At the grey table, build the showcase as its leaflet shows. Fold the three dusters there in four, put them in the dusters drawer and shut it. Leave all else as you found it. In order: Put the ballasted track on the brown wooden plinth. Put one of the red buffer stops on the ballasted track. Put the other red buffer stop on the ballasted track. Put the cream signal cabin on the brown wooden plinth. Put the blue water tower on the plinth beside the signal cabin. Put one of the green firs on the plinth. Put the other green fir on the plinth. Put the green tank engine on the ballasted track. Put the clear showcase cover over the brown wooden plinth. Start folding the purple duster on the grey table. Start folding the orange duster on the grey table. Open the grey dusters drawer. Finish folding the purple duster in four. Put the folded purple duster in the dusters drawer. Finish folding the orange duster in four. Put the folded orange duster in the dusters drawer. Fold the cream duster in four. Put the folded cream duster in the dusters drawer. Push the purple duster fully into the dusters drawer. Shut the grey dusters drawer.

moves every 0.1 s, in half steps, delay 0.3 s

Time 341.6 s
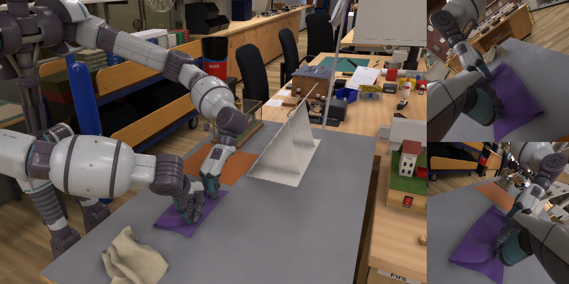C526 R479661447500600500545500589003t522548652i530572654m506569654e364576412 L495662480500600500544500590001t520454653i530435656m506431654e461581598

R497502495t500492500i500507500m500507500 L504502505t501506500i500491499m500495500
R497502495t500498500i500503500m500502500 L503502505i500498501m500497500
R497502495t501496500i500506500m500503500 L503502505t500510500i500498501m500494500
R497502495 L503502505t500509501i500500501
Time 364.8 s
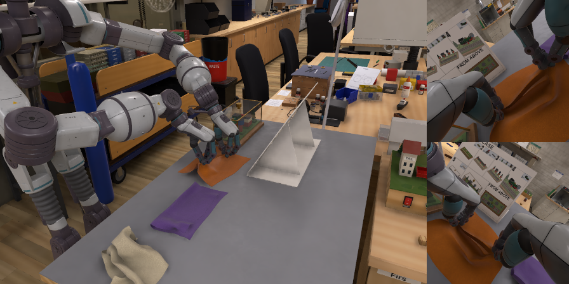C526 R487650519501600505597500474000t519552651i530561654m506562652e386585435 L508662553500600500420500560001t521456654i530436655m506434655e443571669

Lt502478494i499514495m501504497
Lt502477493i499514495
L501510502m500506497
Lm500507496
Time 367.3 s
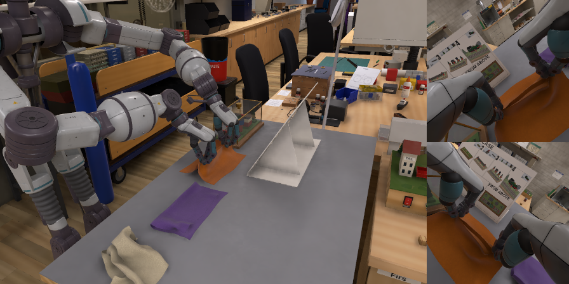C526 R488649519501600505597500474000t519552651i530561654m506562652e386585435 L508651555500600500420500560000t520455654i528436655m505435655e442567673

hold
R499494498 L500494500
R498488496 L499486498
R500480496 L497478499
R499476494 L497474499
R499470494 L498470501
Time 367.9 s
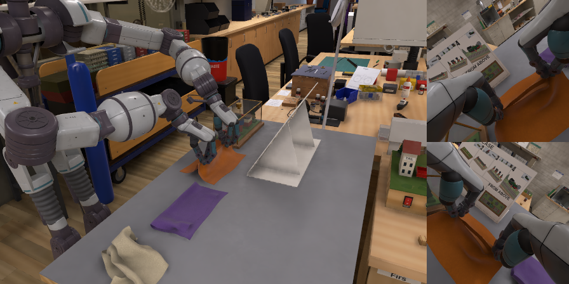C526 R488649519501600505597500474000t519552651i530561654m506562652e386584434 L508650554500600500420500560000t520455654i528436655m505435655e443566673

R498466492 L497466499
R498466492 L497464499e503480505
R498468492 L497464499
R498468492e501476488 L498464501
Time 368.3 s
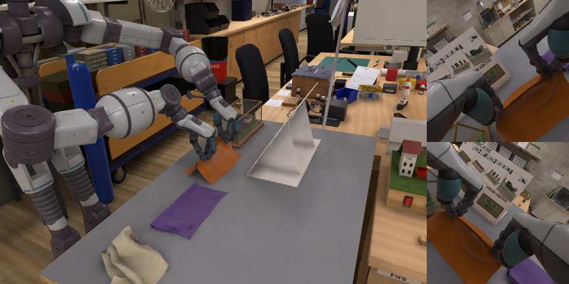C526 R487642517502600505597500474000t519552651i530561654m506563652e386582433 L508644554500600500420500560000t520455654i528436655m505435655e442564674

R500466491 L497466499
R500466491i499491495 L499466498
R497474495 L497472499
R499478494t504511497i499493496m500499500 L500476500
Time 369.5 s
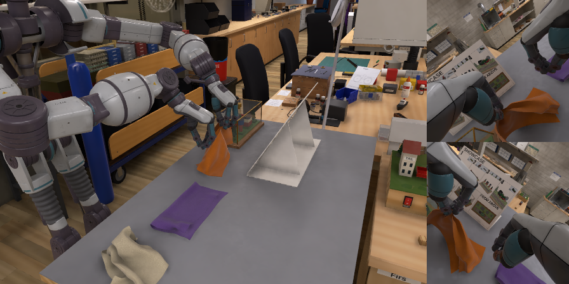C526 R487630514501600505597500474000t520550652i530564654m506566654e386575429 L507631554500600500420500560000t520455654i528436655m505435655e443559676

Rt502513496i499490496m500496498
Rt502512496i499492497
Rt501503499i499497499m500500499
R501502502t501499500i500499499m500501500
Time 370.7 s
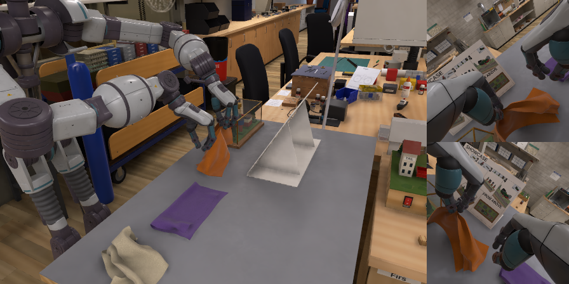C526 R486635518501600504596500473008t521543653i531573655m506571654e387579433 L507631554500600500420500560000t520455654i528436655m505435655e443559676

R494536529496510500500t501491501i500509500m500510501
R496536529496510500500t501491500i500508500m500509500
R496536524496510502500t500494500
R496538520498508501500e510518526
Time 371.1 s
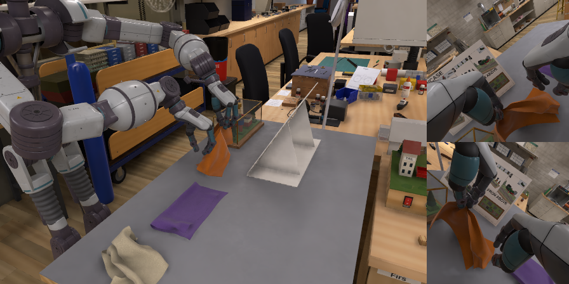C526 R485642524500600503595501469022t521537653i530579655m506579654e390583439 L507631554500600500420500560000t520455654i528436655m505435655e443559676

R497540517497506499500i500501500e508516521
R496542515e502518519
R497540508
R499534503500500500500
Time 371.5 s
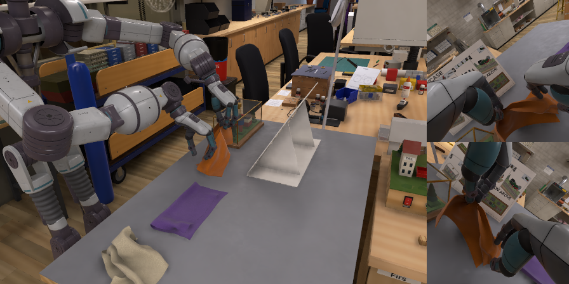C526 R484650529500600501593500463035t521530653i530586655m506586654e392588445 L507631554500600500420500560000t520455654i528436655m505435655e443559676

R498530501
R500522500
R500512500
hold
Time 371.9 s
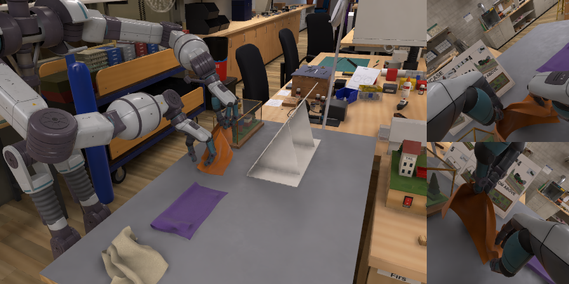C526 R484658531500600500592500462036t521530653i530586655m506586654e391591447 L507631554500600500420500560000t520455654i528436655m505435655e443559676

hold
hold
hold
hold
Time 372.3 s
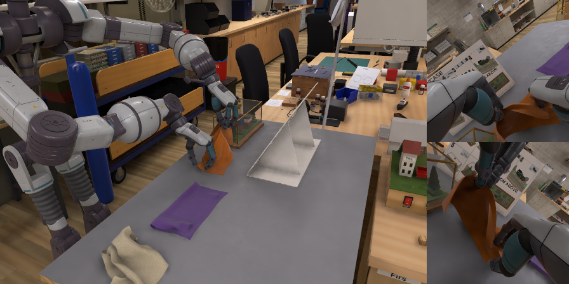C526 R484660531500600500592500462036t521530653i530586655m506586654e391592447 L507631554500600500420500560000t520455654i528436655m505435655e443559676

hold
Rt500501500i500498500m500499500
Rt500505500i500495500m500496500
Ri500494500
Rt500504500i500494500m500496500
Rt500504500i500494500m500496500
Ri500494500m500496500
Rt500503500i500494500m500496500
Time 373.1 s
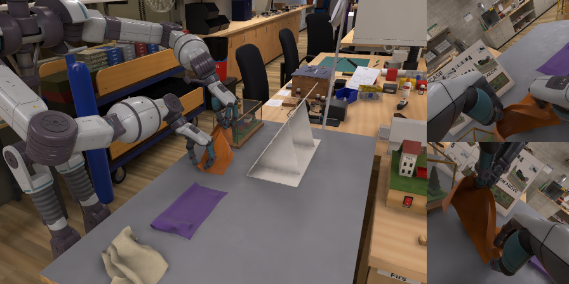C526 R484660531500600500592500462026t521534653i530580655m506582654e391592447 L507631554500600500420500560000t520455654i528436655m505435655e443559676

Rt500504500i500494500m500496500
Rt500504500i500494499m500496500
Rt500504500i500494499m500496500
Rt500504500i500494500m500496500
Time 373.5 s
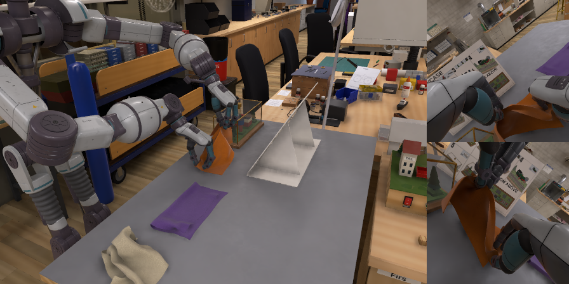C526 R484660531500600500592500462017t522538653i530573655m506577654e391592447 L507631554500600500420500560000t520455654i528436655m505435655e443559676

Rt500504500m500496500
Rt500504500i500495500m500495500
Rt500504500i500494499m500495500
Rt500505500m500495500
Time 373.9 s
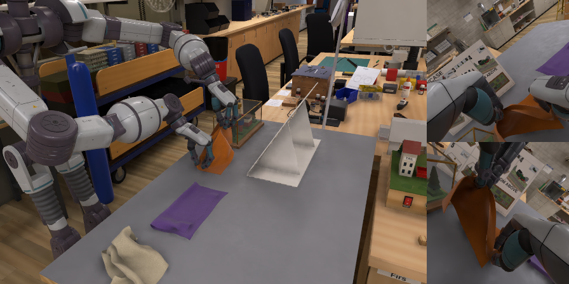C526 R484660531500600500592500462007t522542653i530567655m506573654e391592447 L507631554500600500420500560000t520455654i528436655m505435655e443559676

Rt500505500m500495500
Rt500507499m500495500
Rt500502499i499498499m500495500
Rt500506499i499496499m500499500
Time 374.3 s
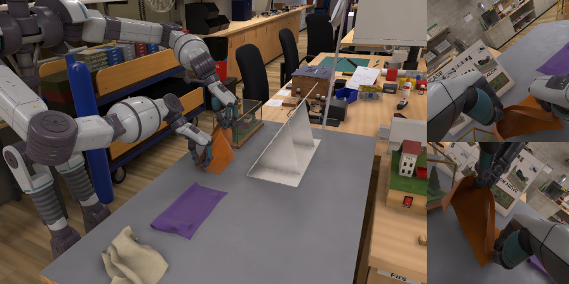C526 R484660531500600500592500462001t522544654i530564655m506567654e391592447 L507631554500600500420500560000t520455654i528436655m505435655e443559676

Rt501514496i499490497m500498498
Rt502522493i499485495m500496497
Rt502526491i499482493m501493497
hold
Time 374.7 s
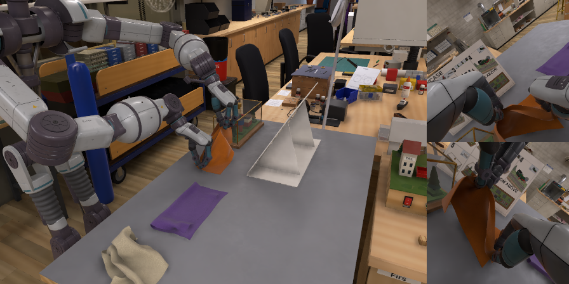C526 R484660531500600500592500462000t521545654i530564655m506564655e391592447 L507631554500600500420500560000t520455654i528436655m505435655e443559676

hold
Rm500495497
Rt502526490
hold
hold
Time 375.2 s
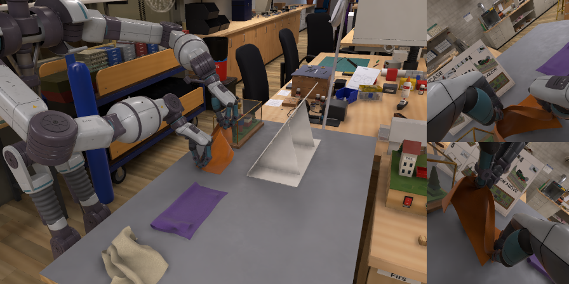C526 R484660531500600500592500462000t522546654i531563655m506561653e391592447 L507631554500600500420500560000t520455654i528436655m505435655e443559676

hold
R500494500
R500488500
R501482497500498500500
R502480495
R503476492500494500500e502480486
R502474490500492500500e502476481
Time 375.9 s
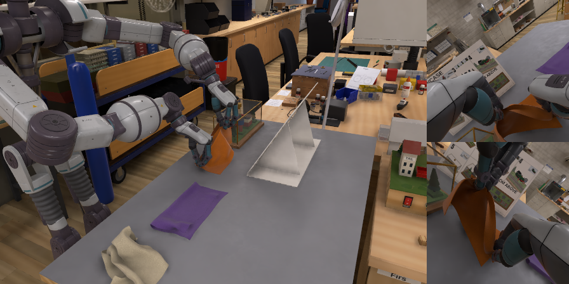C526 R484658531500600500593500462000t522546654i531563655m506561653e391591447 L507631554500600500420500560000t520455654i528436655m505435655e443559676

R503472488500490500500
R502474490501490502500
R502476490501490502500
R502478490500490500500
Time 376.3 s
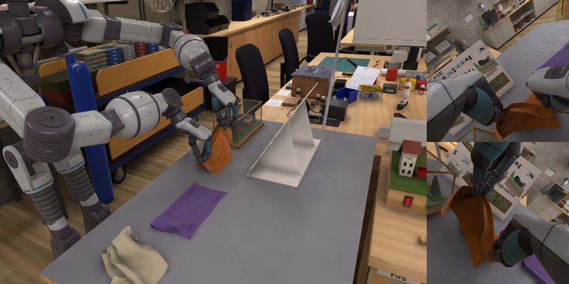C526 R484652529500600500594500467000t522546654i531563655m506561653e391587443 L507631554500600500420500560000t520455654i528436655m505435655e443559676

R503482492500492500500
R502486495
R501492497500498500500
hold
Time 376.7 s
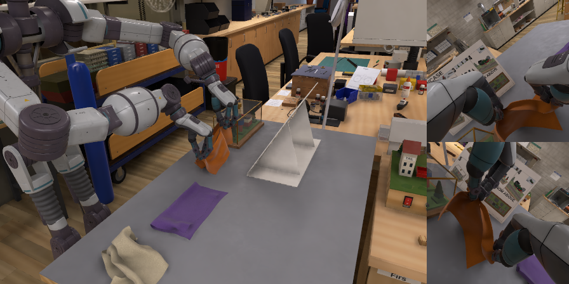C526 R485648527500600500596500474000t522546654i531563655m506561653e390584440 L507631554500600500420500560000t520455654i528436655m505435655e443559676

hold
hold
hold
hold
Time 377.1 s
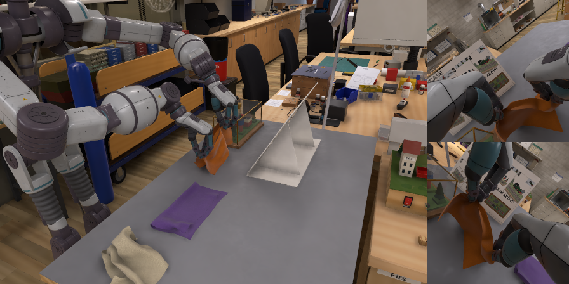C526 R485647526500600500597500474000t522546654i531563655m506561653e390584440 L507631554500600500420500560000t520455654i528436655m505435655e443559676

hold
hold
hold
R501494497
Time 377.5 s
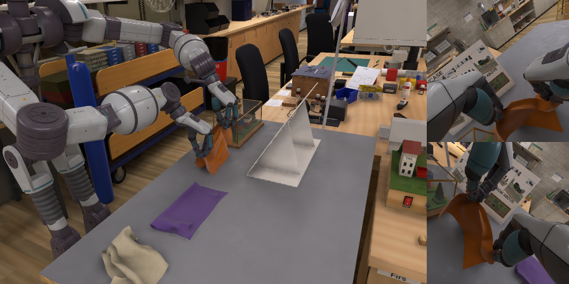C526 R485647526500600500597500474000t522546654i531563655m506561653e390584440 L507631554500600500420500560000t520455654i528436655m505435655e443559676

R504488494500498500500
R505482491
R506478488
R507474486500498500500e501478488
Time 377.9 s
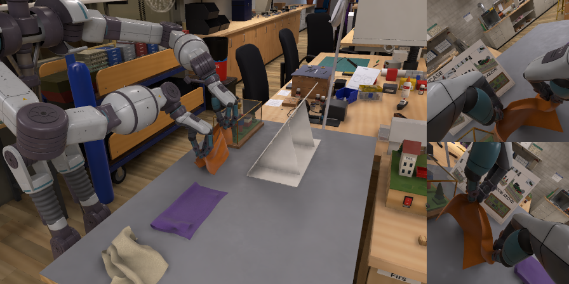C526 R485646526500600500597500475000t522546654i531563655m506561653e390583439 L507631554500600500420500560000t520455654i528436655m505435655e443559676

R508470485e502476486
R508470485e500478487
R505474487501498502500
R507470486
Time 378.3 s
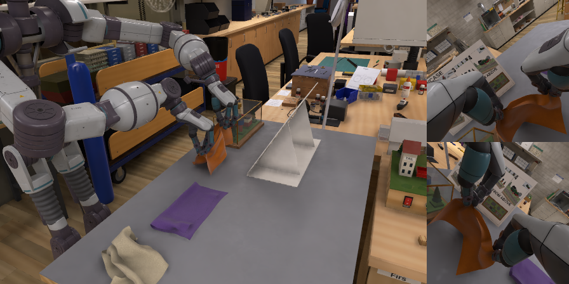C526 R487640523500600500597500476000t522546654i531563655m506561653e391579437 L507631554500600500420500560000t520455654i528436655m505435655e443559676

R509468487500498500500
R507472488
R506474488500498500500
R504480489
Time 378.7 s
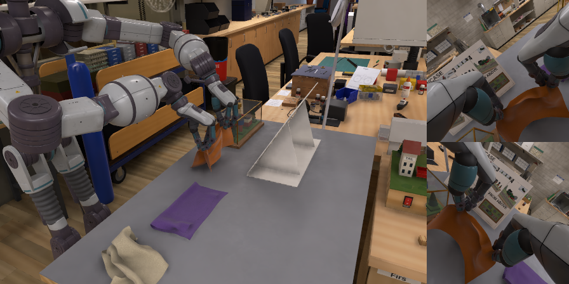C526 R488634520500600500597500478000t522546654i531563655m506561653e390576435 L507631554500600500420500560000t520455654i528436655m505435655e443559676

R503486492
R503492496
hold
hold
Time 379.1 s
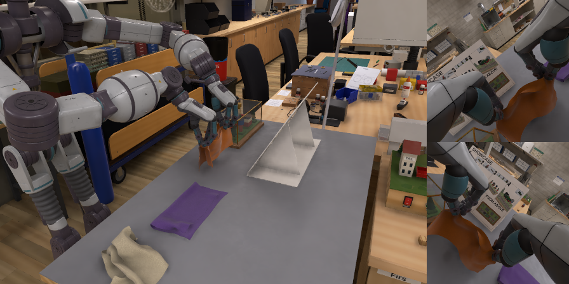C526 R489630518500600500598500478000t522546654i531563655m506561653e390574433 L507631554500600500420500560000t520455654i528436655m505435655e443559676

hold
hold
hold
hold
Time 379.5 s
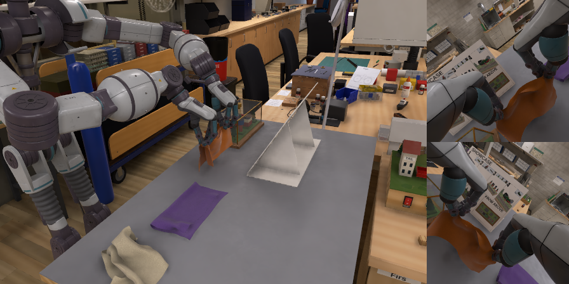C526 R489630518500600500598500478000t522546654i531563655m506561653e390574433 L507631554500600500420500560000t520455654i528436655m505435655e443559676

hold
hold
hold
hold
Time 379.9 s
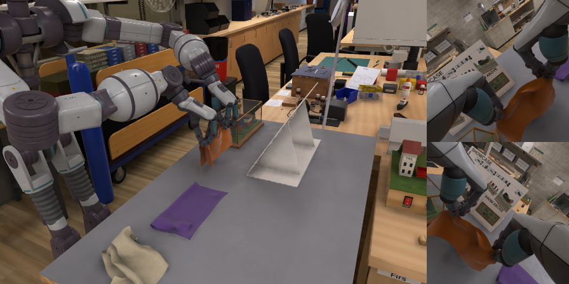C526 R489630518500600500598500478000t522546654i531563655m506561653e390574433 L507631554500600500420500560000t520455654i528436655m505435655e443559676

hold
hold
hold
hold
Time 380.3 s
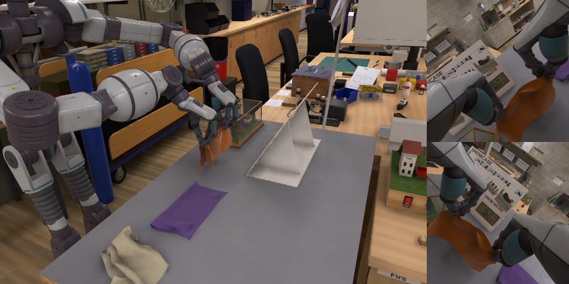C526 R489630518500600500598500478000t522546654i531563655m506561653e390574433 L507631554500600500420500560000t520455654i528436655m505435655e443559676

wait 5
R490498503 L493500503
R481498507 L481498507
R469496510e493498490 L470496512
R462496514e493498490 L464494517
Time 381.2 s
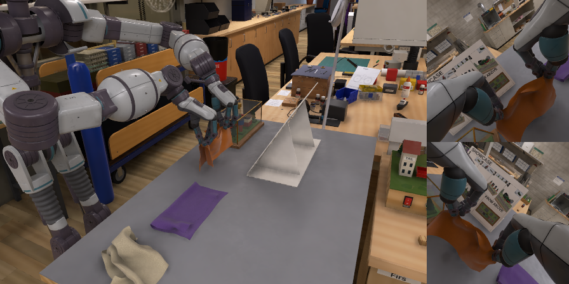C526 R488630519500600500598500478000t522546654i531563655m506561653e390574433 L506631554500600500420500560000t520455654i528436655m505435655e442559676

R455494517e490500489 L458494520
R451498519e489506492 L452496521
R451500519500500500500e490508494 L452500521
R454506520e491510495 L453506522
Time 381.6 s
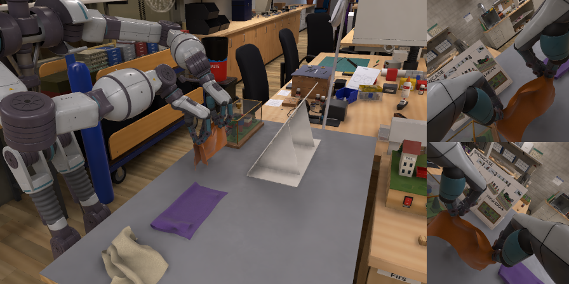C526 R481629521500600500598500478000t522546654i531563655m506561653e388574431 L500630557500600500420500560000t520455654i528436655m505435655e439557681

R455510522e493512499 L457510521
R459512522e495512503 L460514519
R474520515502500504500 L473520513502500504500
R489528505503500505500 L490528507503500505500
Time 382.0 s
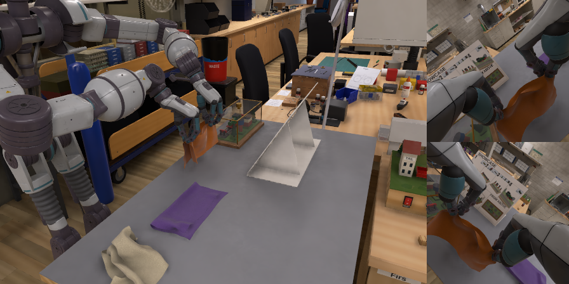C526 R470630526501600500598500478000t522546654i531563655m506561653e386576430 L489631562500600500420501560000t520455654i528436655m505435655e434555686

R511532495503500507500 L513532494503500507500
R528532484504500509500 L528532484504500509500
R541530478504500509500 L539528479505500511500
R542526478504500509500e507498505 L543524479505500511500
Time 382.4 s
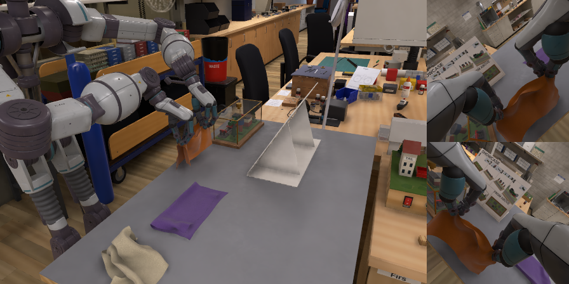C526 R469635526497600502598503478000t522546654i531563655m506561653e385579431 L488637563497600501420496560000t520455654i528436655m505435655e434556687

R545520478504500509500e510494506 L545520478504500509500
R545520478504500509500e510496506 L542520478504500509500
R543522479506500508500e509502509 L542522478506500508500
R542524478506500508500e510504511 L542526478506500508500e531510454
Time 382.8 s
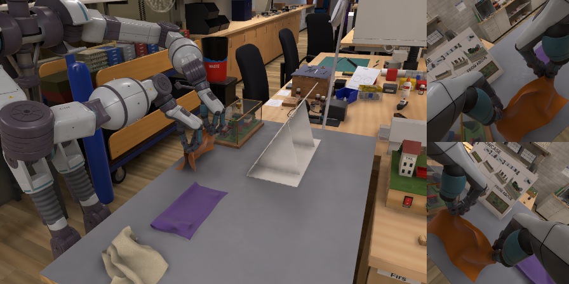C526 R477640523490599504597510479000t522546654i531563655m506561653e387579432 L495641559490599505420489559000t520455654i528436655m505435655e440560679

R542524478504500509500e511502513 L544526477504500509500
R542526478504500509500e512502516 L543524479504500509500
R542528480505500511500e513504518 L542526480504500509500
R543526479507500510500e514504520 L542526480504500509500
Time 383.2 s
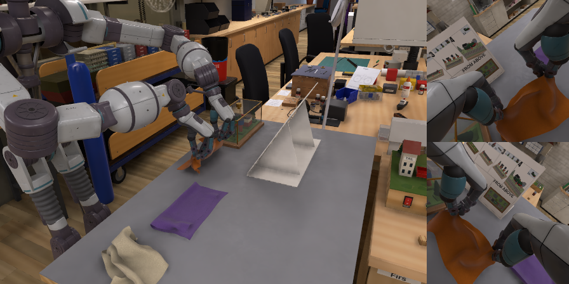C526 R485645518483598508596518479000t522546654i531563655m506561653e389579435 L504646555483598508421482559000t520455654i528436655m505435655e446563669

R543526479506500508500e515504522 L542526478504500509500
R542526478504502509500e516504524 L542526478504500509500
R539526479504500509500e517504527 L539526479506500508500
R535522481503500507500e516502524 L536522483506500508500
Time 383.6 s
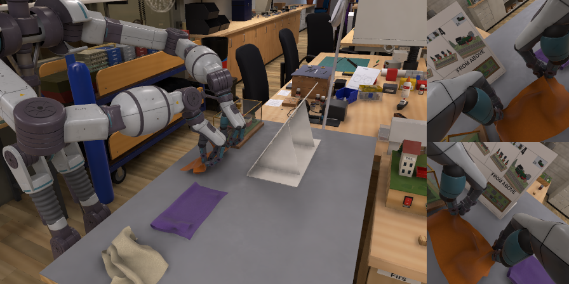C526 R494650514476596512595526480000t522546654i531563655m506561653e392580439 L512651551476596511423474558000t520455654i528436655m505435655e452566659

R529516486503500505500 L531516485503500505500
R522512490 L522514490502500504500
R511508495501500502500
L504500498
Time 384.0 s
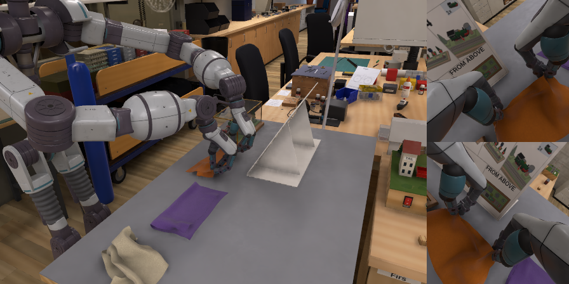C526 R501655510469594515592533481000t522546654i531563655m506561653e396580445 L520656547470594515425467557000t520455654i528436655m505435655e456569648

hold
hold
hold
hold
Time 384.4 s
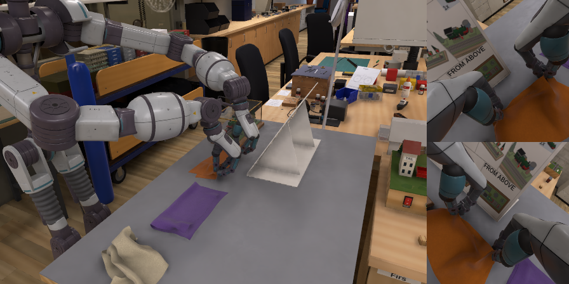C526 R502656510469594515592534481000t522546654i531563655m506561653e397580446 L521657546469594515425467557000t520455654i528436655m505435655e457569646

R500502496 L499502498
R500504491 L499506494
R498508487 L498508487
R500510487499502498500 L498510486
